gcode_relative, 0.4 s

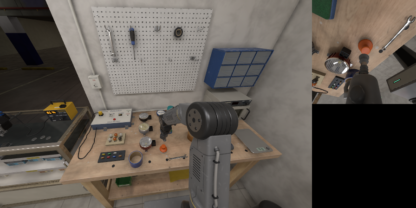R 482 29 100, 0 0 -100, -66 -75 0, 40. Base. Camera 28 142 723, 82 -9 -56, -11 -99 0

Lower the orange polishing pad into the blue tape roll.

G91 G1 X-10.2 Y6.3 Z0.6
